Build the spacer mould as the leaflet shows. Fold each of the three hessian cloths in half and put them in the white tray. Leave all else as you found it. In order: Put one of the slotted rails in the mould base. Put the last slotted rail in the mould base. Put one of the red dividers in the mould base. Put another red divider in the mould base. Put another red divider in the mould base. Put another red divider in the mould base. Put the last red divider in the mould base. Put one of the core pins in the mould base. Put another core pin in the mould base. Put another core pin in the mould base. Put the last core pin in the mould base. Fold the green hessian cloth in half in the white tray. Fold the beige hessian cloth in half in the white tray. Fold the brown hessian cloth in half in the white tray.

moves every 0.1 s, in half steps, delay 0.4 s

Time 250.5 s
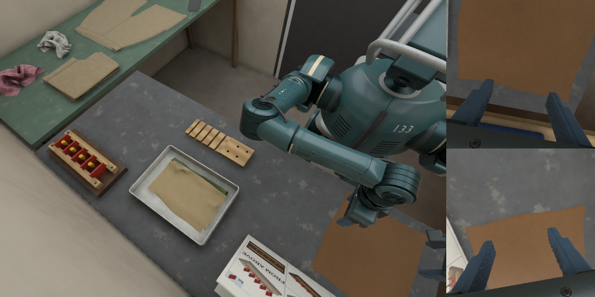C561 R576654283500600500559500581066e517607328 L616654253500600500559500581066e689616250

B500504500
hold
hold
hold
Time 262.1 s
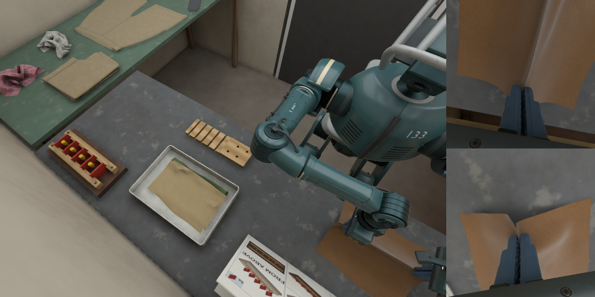C561 R584676276500600500559500581003e523617320 L624676247500600500558500581003e699625246

R500460500 L502460502
R500460498 L502460502500500500500
R500458498 L500458500
R500460500 L500460500
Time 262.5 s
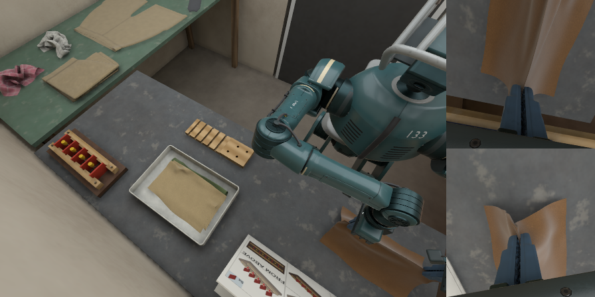C561 R584667276500600500558500581003e524613321 L624667247500600500558500581003e699621247

R500460500 L500458500
R500460500 L500460500
R500460500 L500460500
R500464500 L500464500
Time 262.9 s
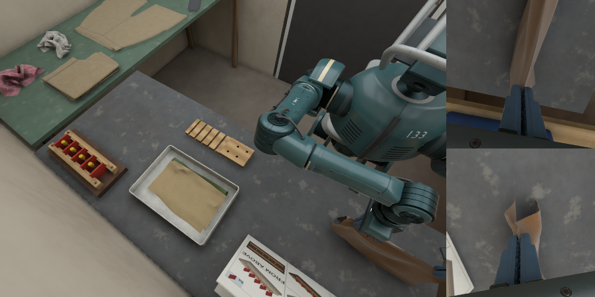C561 R584659276500600500558500581003e524610321 L625660247500600500558500581003e698619247

R500470500 L500470500
R498478500502500500500 L500478500
R500484500 L500486500
L500494500
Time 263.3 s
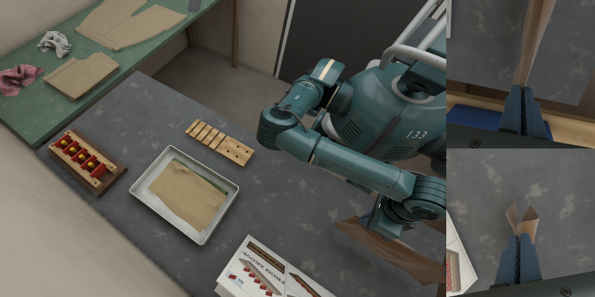C561 R584651276500600500558500581003e526606322 L625651247500600500558500581003e697617246

hold
hold
L500500500
hold
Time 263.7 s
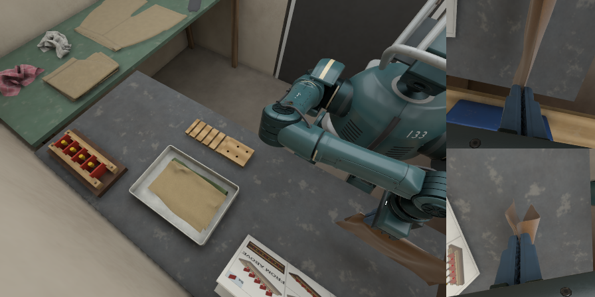C561 R584646276500600501558500581003e527604322 L625646247500600500558500581003e696615246

hold
hold
hold
hold
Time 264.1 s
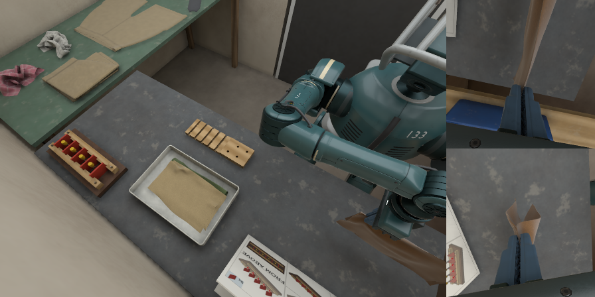C561 R584646276500600501558500581003e527604322 L625646247500600500558500581003e696615246

hold
hold
hold
hold
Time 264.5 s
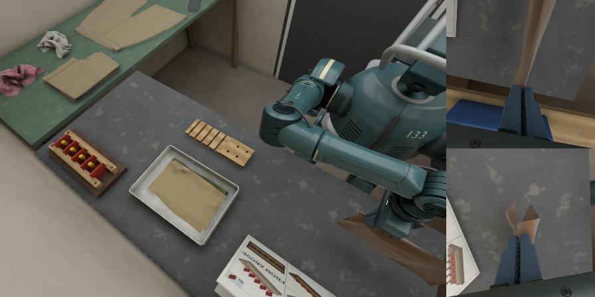C561 R584646276500600501558500581003e527604322 L625646247500600500558500581003e696615246

hold
hold
hold
hold
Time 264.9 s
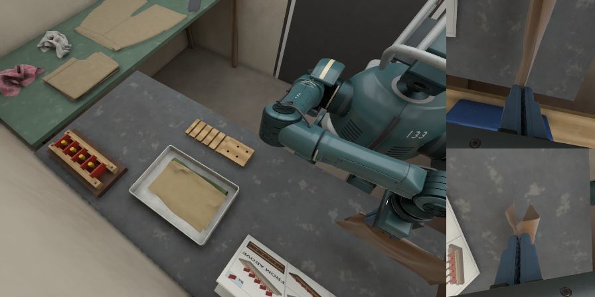C561 R584646276500600501558500581003e527604322 L624646247500600500558500581003e696615246

B500497500
B500494500
B500490500
B500487500
B500484500
B500481500
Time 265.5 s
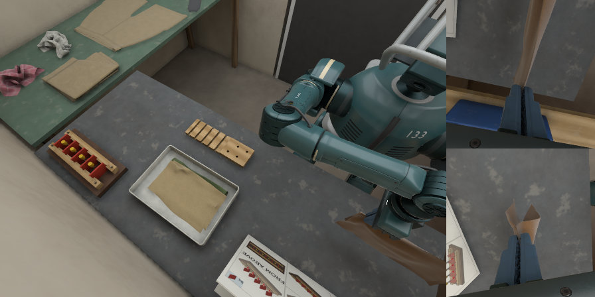C561 R584646276500600501558500581003e527604322 L624646247500600500558500581003e695615247

B500478500
B500476501
B500473501
B500470500
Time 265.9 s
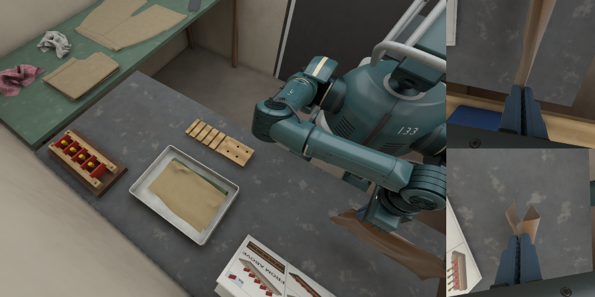C561 R579646280500600501558500581003e522604325 L619646250500600500558500581003e691615250

B500468500
B501466500
B501465500
B500463500
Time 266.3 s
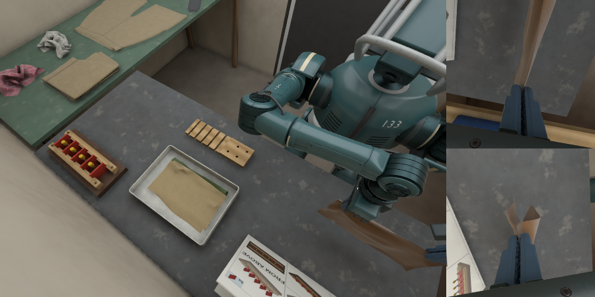C561 R571646286500600501558500581003e515604331 L611646256500600500558500582003e683615255

B500462501
B500460501
B500460500
B500459500
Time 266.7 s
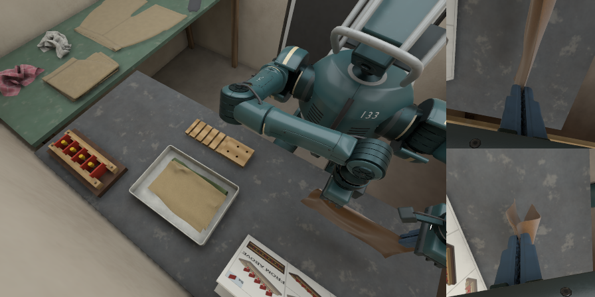C561 R557646295500600501558500581003e500604341 L598646266500600500558500581003e669615266

B500459500
B500458501
B500459501
B501459500
